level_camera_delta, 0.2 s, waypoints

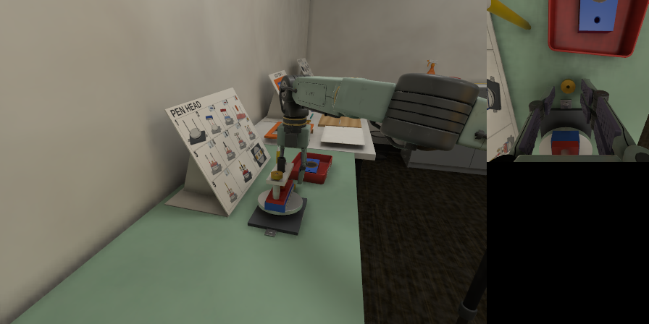R 136 336 715, 0 100 0, 94 0 -34, 42. Camera 1186, -1 38 92, 100 2 0

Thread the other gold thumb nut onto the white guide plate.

R500504500
